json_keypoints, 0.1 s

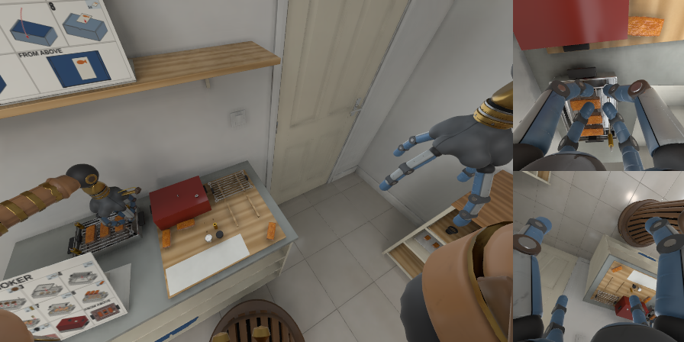R 355 -480 530, 0 0 -100, 0 100 0, 195, tips 0 -110 179, 109 0 179, 0 109 179, -109 0 179. L 584 517 146, 1 1 -100, -51 -86 -1, 30, tips 0 25 179, 25 0 179, 0 -25 179, -25 0 179. Base. Camera 112 -10 906, 66 -8 -75, -12 -99 0
{"right": {"points": [354.9, -479.6, 649.5, 355.2, -587.5, 529.7, 355.1, -372.1, 529.3], "thumb": [0.0, -109.6, 178.9], "index": [109.4, 0.0, 179.0], "middle": [0.0, 109.4, 179.0], "ring": [-109.4, 0.0, 179.0]}, "left": {"points": [582.9, 516.0, 265.6, 570.9, 495.6, 145.3, 596.5, 538.3, 145.8], "thumb": [0.0, 24.9, 179.0], "index": [25.1, 0.0, 178.7], "middle": [-0.1, -24.5, 178.6], "ring": [-24.9, -0.4, 178.6]}, "base": [0.0, 0.0, 0.000]}

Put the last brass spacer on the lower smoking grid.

{"right": {"points": [355.1, -479.7, 649.4, 355.3, -587.5, 529.4, 355.3, -372.1, 529.3]}, "left": {"points": [577.6, 463.2, 264.8, 566.5, 441.3, 144.8, 589.7, 485.1, 144.9], "thumb": [0.0, 24.5, 178.2], "index": [24.5, 0.0, 178.5], "middle": [-0.1, -24.4, 178.4], "ring": [-24.7, -0.4, 178.3]}, "base": [0.1, -0.1, 0.000]}
